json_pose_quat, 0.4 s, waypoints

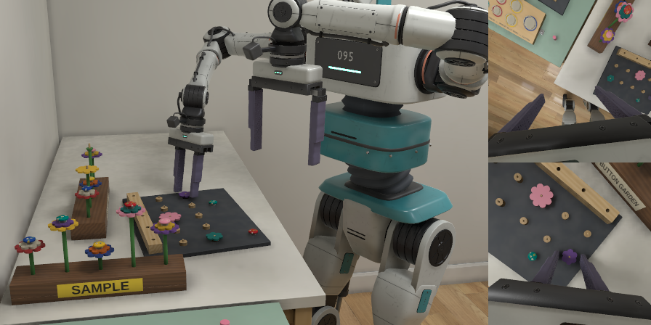R 361 -360 32, 15 3 -99, 18 -98 0, 53. L 460 138 281, 0 0 -100, 17 -99 0, 128. Camera 1198 937 602, -60 -74 -30, -78 62 1
{"right": {"position": [0.361, -0.360, 0.032], "rotation": [0.008, -0.993, -0.089, -0.078], "gripper": 0.053}, "left": {"position": [0.460, 0.138, 0.281], "rotation": [0.001, 0.996, 0.086, 0.001], "gripper": 0.128}}

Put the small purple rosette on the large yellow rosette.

{"right": {"position": [0.362, -0.360, 0.031], "rotation": [0.008, -0.993, -0.085, -0.078], "gripper": 0.026}}
